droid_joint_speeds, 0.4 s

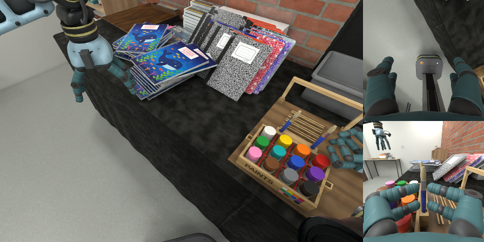R joints -20 17 69 94 -62 98 -168, 301 -486 116, 81 59 2, 59 -81 -1, 11, tips 19 -14 108, 19 14 109, -19 13 108, -19 -14 108. L joints 111 26 -94 82 -72 97 -34, 503 96 236, 0 0 -100, 0 -100 0, 112, tips 19 66 131, 19 -66 131, -19 -66 131, -19 66 131. Torso joints 573. Base. Camera 127 -18 528, 62 -13 -78, -21 -98 0

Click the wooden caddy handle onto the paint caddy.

[-0.01, 0.02, 0.02, 0.00, 0.01, 0.01, 0.02, 0.87, 0.000, -0.002, 0.003, 0.000, 0.003, 0.000, 0.000, 0.000, 0.000, 0.000, 0.000, 0.000, 0.00, 0.00, 0.00, 0.00, 0.00, 0.00, 0.00, 0.00, 0.000, 0.000, 0.000, 0.000, 0.000, 0.000, 0.000, 0.000, 0.000, 0.000, 0.000, 0.000, 0.000, 0.000, 0.000, 0.000]
